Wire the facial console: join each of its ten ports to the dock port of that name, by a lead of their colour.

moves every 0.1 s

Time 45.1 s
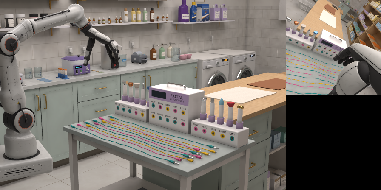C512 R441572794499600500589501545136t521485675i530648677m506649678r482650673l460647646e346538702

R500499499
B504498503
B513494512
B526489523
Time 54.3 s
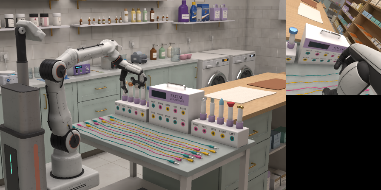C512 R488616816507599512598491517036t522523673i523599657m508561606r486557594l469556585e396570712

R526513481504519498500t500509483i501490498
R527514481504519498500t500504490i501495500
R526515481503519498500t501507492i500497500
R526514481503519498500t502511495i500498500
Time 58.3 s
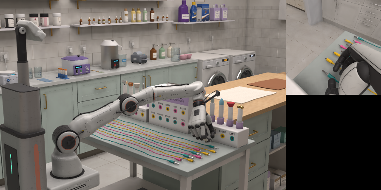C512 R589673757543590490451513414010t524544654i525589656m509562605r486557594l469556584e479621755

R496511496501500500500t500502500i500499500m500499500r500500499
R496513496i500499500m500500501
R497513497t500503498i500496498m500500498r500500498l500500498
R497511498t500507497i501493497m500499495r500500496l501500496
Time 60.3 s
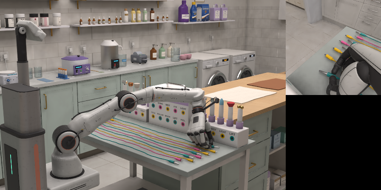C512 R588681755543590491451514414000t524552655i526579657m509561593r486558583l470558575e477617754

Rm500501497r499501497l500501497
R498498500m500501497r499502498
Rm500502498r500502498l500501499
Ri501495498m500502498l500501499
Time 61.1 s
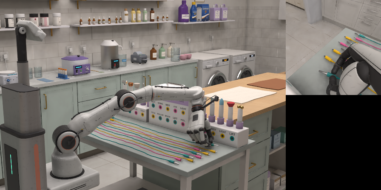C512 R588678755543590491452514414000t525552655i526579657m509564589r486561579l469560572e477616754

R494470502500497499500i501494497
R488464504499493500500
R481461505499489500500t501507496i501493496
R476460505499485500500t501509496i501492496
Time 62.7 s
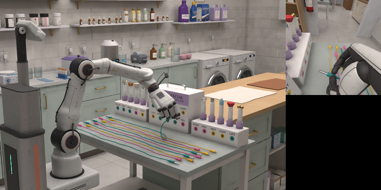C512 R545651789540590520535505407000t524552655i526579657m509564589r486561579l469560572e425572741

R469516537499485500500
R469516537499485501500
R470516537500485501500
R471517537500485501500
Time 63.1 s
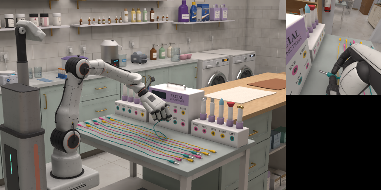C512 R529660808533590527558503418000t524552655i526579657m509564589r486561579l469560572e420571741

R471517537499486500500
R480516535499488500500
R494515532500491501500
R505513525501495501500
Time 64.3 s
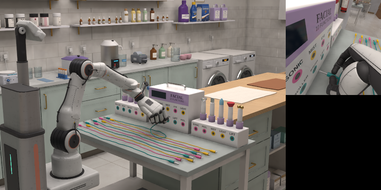C512 R526669826528591531570503429000t524552655i526579657m509564589r486561579l469560572e423574749

hold
hold
R500499499
hold
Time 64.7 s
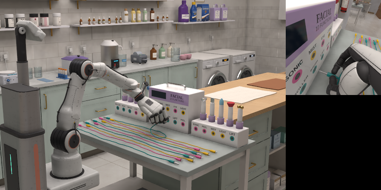C512 R526669826528591531570503429000t524552655i526579657m509564589r486561579l469560572e423574749

R502498501499501501500
R504498503497501503500
R504498504497501503500
R504499503
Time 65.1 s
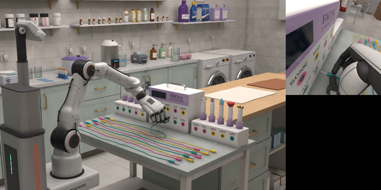C512 R527669828526592528569502428000t524552655i526579657m509564589r486561579l469560572e425576752

R503499502
R502500501
R502499502
R503498503
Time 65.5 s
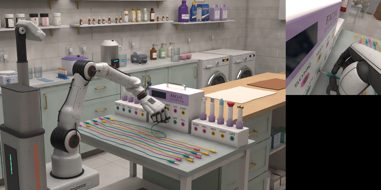C512 R528669829526592528569502428000t524552655i526579657m509564589r486561579l469560572e426576754

R504498503
R504499503
R504500503
R505499504
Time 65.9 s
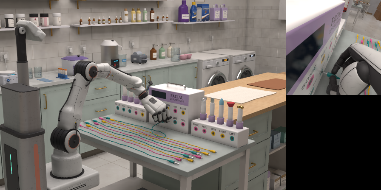C512 R530669831526593528569502428000t524552655i526579657m509564589r486561579l469560572e428577755

hold
hold
R501499500
hold
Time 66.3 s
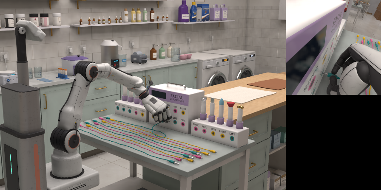C512 R531669831526592528569502428000t524552655i526579657m509564589r486561579l469560572e428578756

hold
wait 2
R500499501t503511494i502490494m500500501
R501499502t504517491i503484491r500500501l501500501
R502499503t504518490i503483490
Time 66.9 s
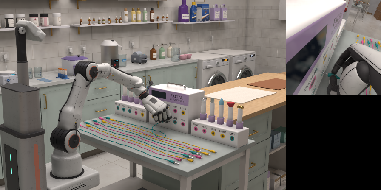C512 R531669832526592528569502428000t524552654i526579657m509564589r486561579l469560572e428578756

R503499504t504519490i504482490r499500500
R503499503m500500499
Rl500500499
Rt505519490
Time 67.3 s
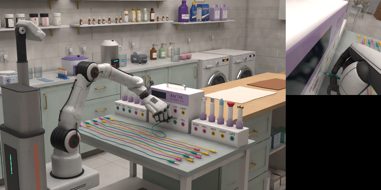C512 R532669833526592528569502428000t523553654i526579657m509564589r485561580l469560573e429579757

hold
Rt504514493i503486493
R499499499t501505498i501495498
R498499498t500499500i500501500
Ri499502500
Rt500498500
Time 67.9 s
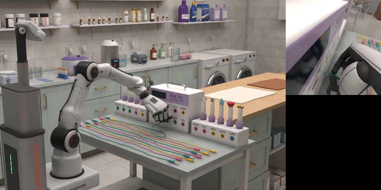C512 R532669833526592528569502428000t523552655i526580657m509564589r485561580l468560572e429578757

Rt500497500i500503500
R499499498t500494500i499507500m500499503r500499502l500499502
R494499493t500494500i499508499m500499508
R488499487t501505500i500495499m499498516r501497514l502496512
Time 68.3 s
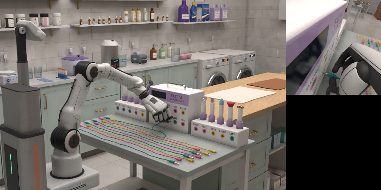C512 R531669832526592528569502428006t523547655i525585657m509563591r485560581l468559573e428578756

R488499487t501508500i501494500
R491500491r500499509
R496500496t501504500i501494500
Rt500502500
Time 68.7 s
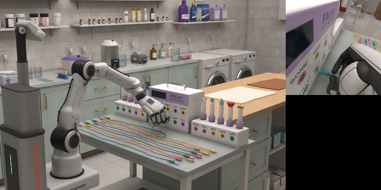C512 R527669828526592528569502428000t524554655i526580657m509562605r486557594l470555584e425576752

R500499499t500502500i500494499
Rt500504500
Rt500504500
Rt500500499i501498499
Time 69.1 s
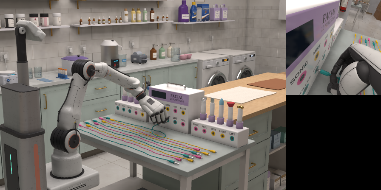C512 R527669828526592528569502428000t524557655i526576657m509561605r486557594l470555584e425576752

R502498501t500503497i501494497m500500498r500500498l500500498
R504498504t501506496i501492496m500500495r500500496l501500496
R506498505t501505498i501494497r500500496l501501496
R506498506t501506498i501493497m500500495r500500496l501501496
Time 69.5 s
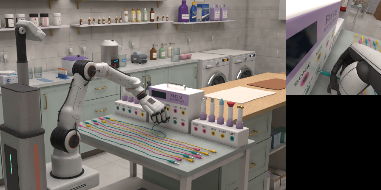C512 R528669829526592528569502428000t524556655i526576657m509562601r486557590l470556581e426576754

R506498506t502507497i502492496m500500496r500500496l501501496
R508499508t502508496i502491495m500500496r500501496
R509499509t502509496i502490495m500500496r500501496l500501497
R508499509t502510495m500500496r500501496l500501497
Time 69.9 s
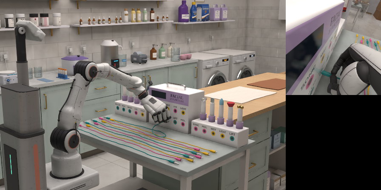C512 R530669831526593528569503428000t524556655i526576657m509562595r486558585l470557577e428578756

Rm500500496r500501496l500501497
R505499505m500501496r499501497l500501497
hold
Rm500502498r499502498l500501499
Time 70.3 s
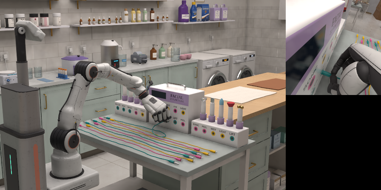C512 R530669831526592528569503427000t523556655i526576657m509563590r486559581l469559573e428578756

R504499504t502507497i502492496m500501499
R501499501t501502499i501497499m500500501r501500500
R498499497t500499500i500501500m500499501r500499501l500499501
R497499496r500499501
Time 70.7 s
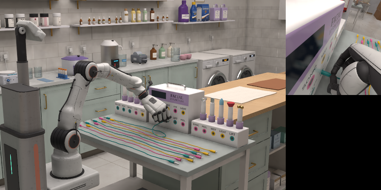C512 R530669831526592528569502428000t524555655i527576657m509563590r486559581l469558573e428577755

R496498495t499497500i499503500
R494491494t500494500i499507500m500500503r500498503l501500502
R491483493t501489500i499512499m500496506r500496505l501499505
R484477495500496500500t501489500i499512499m500499510r500499508
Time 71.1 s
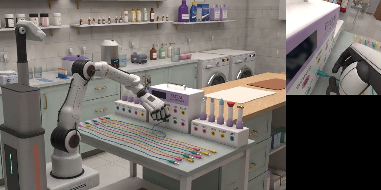C512 R527664829526592528570502428005t524547655i525586657m509560595r486556585l469557577e425576752

R477477499500491500500m500500509l501497505
R471485508500487500500t500497500i499503500m500502507r500500504l501498504
R470496516501484500500m500501504r500500503l501498504
R470501519501482500500m500500503r500500503l500500503
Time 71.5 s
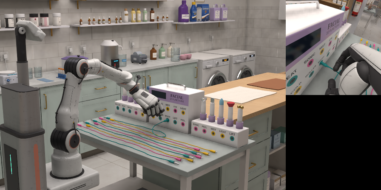C512 R516660833521592533581502442014t524542655i524592656m509562604r486556591l470555582e417572745

R470500519501481500500l500500502
R470500520501481500500r500501502l500501502
R469501521501481500500
R470502520501482500500
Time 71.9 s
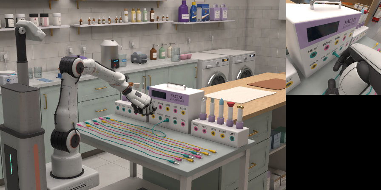C512 R501660843510592538595502470013t524542655i524592657m509561605r486557594l469556585e413570739

R470501520501481500500
R471501520501481501500
R471500520501482501500
R470501520501482500500
